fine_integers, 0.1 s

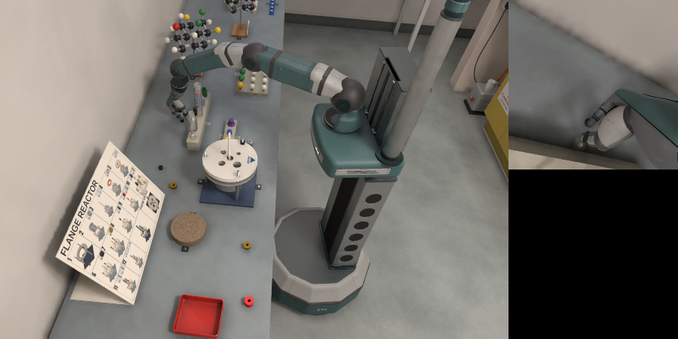R 636 -314 28, -43 25 -87, 75 -43 -50, 6, tips 15 31 125, 16 60 125, 7 44 75. Base. Camera 487 1014 1173, -9 -66 -74, -100 7 5
63606,-31431,2821,-23092,-13345,3556,595,1514,3112,12479,1557,6043,12486,665,4373,7457,0,0,0

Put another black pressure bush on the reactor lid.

64366,-28962,2707,-22840,-13826,3696,678,1506,3106,12441,1551,6239,12527,663,4368,7455,-13,0,0
